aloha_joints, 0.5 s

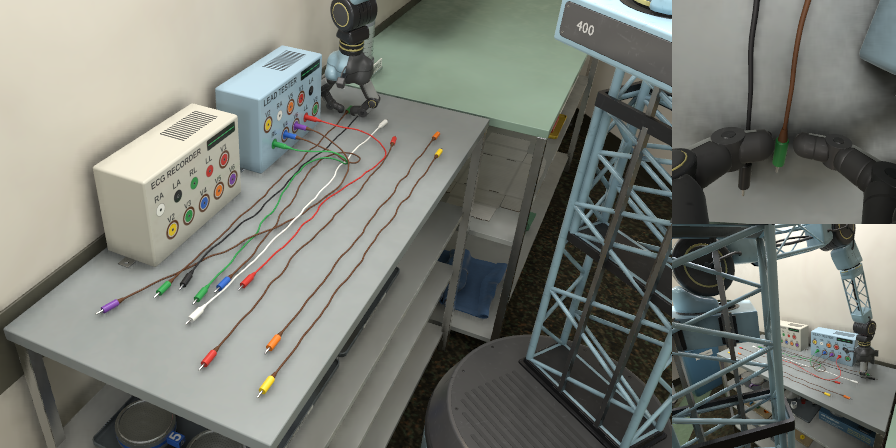R joints 72 72 -6 87 4 16 -30, 209 -707 3, -5 -11 -99, 68 -73 5, 15, tips 0 -20 156, 30 125 157, 0 18 160, -30 122 159. Torso joints 756. Base. Camera 1052 678 790, -42 -70 -57, -87 49 4
[1.255, 1.256, -0.107, 1.517, 0.070, 0.278, -0.531, 0.10, 0.000, -0.020, 0.156, 0.030, 0.125, 0.157, 0.000, 0.018, 0.160, -0.030, 0.122, 0.159, 0.756, 0.000, 0.000, 0.000]

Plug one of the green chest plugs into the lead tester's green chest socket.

[1.258, 1.261, -0.105, 1.515, 0.069, 0.271, -0.533, 0.00, 0.000, -0.015, 0.156, 0.030, 0.124, 0.157, 0.000, 0.008, 0.157, -0.030, 0.124, 0.157, 0.756, 0.000, 0.000, 0.000]
